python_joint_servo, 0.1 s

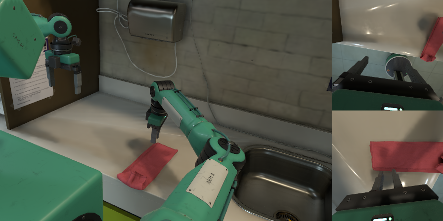R joints 83 3 -75 58 77 -90 133, 727 50 73, 7 12 -99, -98 -16 -9, 25. L joints 126 54 -110 97 111 -97 40, 572 343 262, 0 0 -100, 0 -100 0, 110. Torso joints 591. Camera -79 -339 606, 83 36 -42, 43 -90 8
right.servo_j([1.442, 0.058, -1.309, 1.006, 1.337, -1.573, 2.317])
right.gripper.move(0.025)
left.servo_j([2.195, 0.949, -1.923, 1.695, 1.938, -1.692, 0.704])
left.gripper.move(0.110)
torso.move(0.591)

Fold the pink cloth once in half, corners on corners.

right.servo_j([1.430, -0.026, -1.273, 0.767, 1.360, -1.543, 2.299])
left.servo_j([2.195, 0.950, -1.923, 1.696, 1.939, -1.692, 0.705])
